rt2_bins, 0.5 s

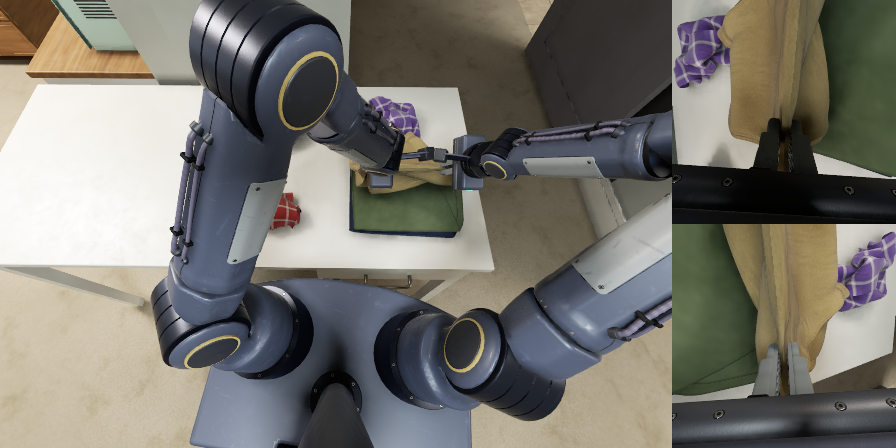R 492 -192 931, 44 20 -87, 87 12 47, 7. L 472 -37 931, 47 -7 -88, -88 -12 -46, 9. Base. Head 9 66. Camera 32 7 1556, 40 6 -91, 15 -99 0

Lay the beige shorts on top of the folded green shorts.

0 111 126 117 130 125 128 243 111 126 118 127 124 128 242 128 128 128 128 128
